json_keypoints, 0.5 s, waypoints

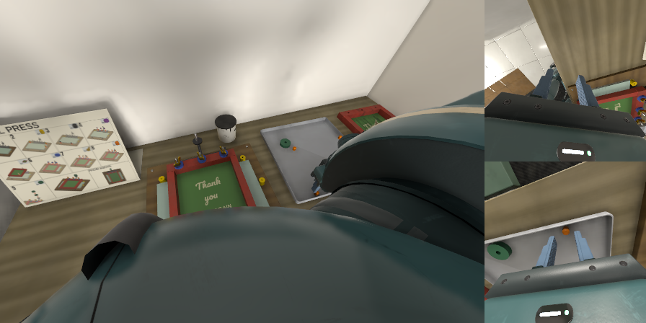R 183 -418 849, 0 -1 -100, 27 96 -1, 35. L 318 351 1036, -1 0 -100, 71 -71 -1, 45. Base. Head -31 53. Camera 93 -38 1364, 52 -31 -80, -51 -86 0
{"right": {"points": [182.5, -416.3, 969.2, 175.4, -444.1, 849.5, 190.6, -391.0, 849.0]}, "left": {"points": [319.4, 350.2, 1156.4, 341.2, 327.6, 1036.1, 295.0, 373.8, 1036.8]}, "base": [0.0, 0.0, 0.000], "head": [-0.540, 0.925]}

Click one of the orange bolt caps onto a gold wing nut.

{"right": {"points": [183.3, -412.7, 941.4, 177.1, -437.1, 821.7, 190.3, -390.9, 821.2]}, "left": {"points": [319.5, 350.1, 1156.4, 341.3, 327.5, 1036.1, 295.1, 373.7, 1036.8]}}
